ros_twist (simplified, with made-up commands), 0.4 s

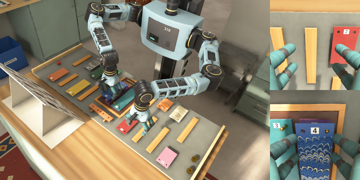R 495 -34 58, 0 0 -100, 1 -100 0, 53, tips 19 -35 131, 19 35 131, -19 34 131, -19 -35 131. L 578 218 83, 0 0 -100, 1 -100 0, 63, tips 19 40 131, 19 -39 131, -19 -39 131, -19 39 131. Base. Camera 1044 506 862, -57 -40 -71, -63 78 6

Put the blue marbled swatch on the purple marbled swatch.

right_twist: {linear: {x: -0.001, y: -0.001, z: -0.040}, angular: {x: 0.00, y: 0.00, z: 0.00}}
right_gripper: {position: 0.039}
right_thumb: {thumb_x: 0.000, thumb_y: -0.002, thumb_z: 0.000}
right_index: {index_x: 0.000, index_y: 0.004, index_z: 0.000}
right_middle: {middle_x: 0.000, middle_y: 0.004, middle_z: 0.000}
right_ring: {ring_x: 0.000, ring_y: -0.003, ring_z: 0.000}
left_twist: {linear: {x: 0.000, y: 0.000, z: 0.000}, angular: {x: 0.00, y: 0.00, z: 0.00}}
left_gripper: {position: 0.063}
left_thumb: {thumb_x: 0.000, thumb_y: 0.000, thumb_z: 0.000}
left_index: {index_x: 0.000, index_y: 0.000, index_z: 0.000}
left_middle: {middle_x: 0.000, middle_y: 0.000, middle_z: 0.000}
left_ring: {ring_x: 0.000, ring_y: 0.000, ring_z: 0.000}
cmd_vel: {linear: {x: 0.000, y: 0.000}, angular: {z: 0.000}}
